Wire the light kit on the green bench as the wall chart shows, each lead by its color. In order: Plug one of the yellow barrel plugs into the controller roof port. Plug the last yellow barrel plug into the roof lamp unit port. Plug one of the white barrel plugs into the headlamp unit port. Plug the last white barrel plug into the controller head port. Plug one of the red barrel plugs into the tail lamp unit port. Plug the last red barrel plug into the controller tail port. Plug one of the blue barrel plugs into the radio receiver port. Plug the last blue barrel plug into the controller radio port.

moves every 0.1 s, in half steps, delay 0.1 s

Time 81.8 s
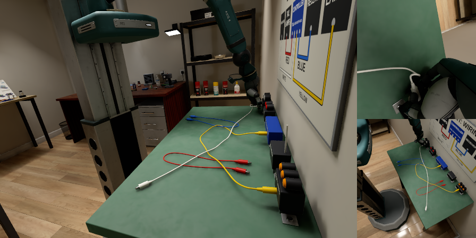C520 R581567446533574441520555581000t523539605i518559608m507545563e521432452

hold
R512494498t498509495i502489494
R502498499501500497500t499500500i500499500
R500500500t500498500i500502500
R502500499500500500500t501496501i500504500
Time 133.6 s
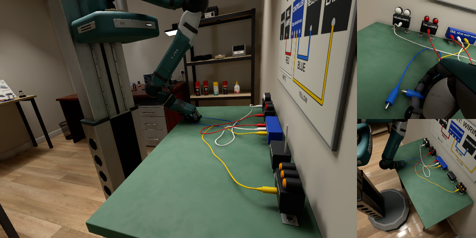C520 R504575451528588538580500440002t518535605i518560607m507543572e516458442

R502504499t500499501
R502504499501502497500m500500501
hold
hold
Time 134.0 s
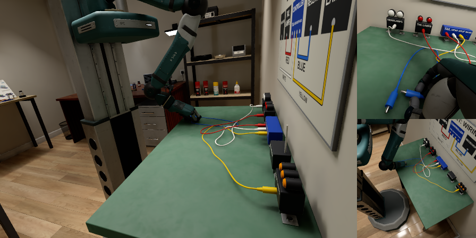C520 R504575451533585540577500436002t518534605i518560607m507543572e516460441

Rt500504499i500496499
Rt501511495i502490495m500500498
Rt502518491i503484491m500500497
Rt502518490i503484491m500500497
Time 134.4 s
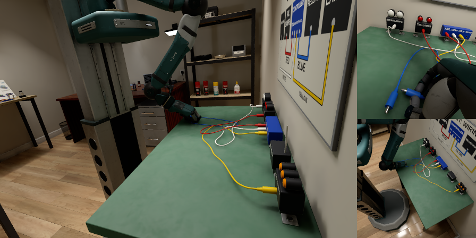C520 R505575451533585540577500436000t518536605i519558606m507543572e516460441

Rt502518490m500500497
Rm500500497
Ri503484490m500500497
Rm500500497
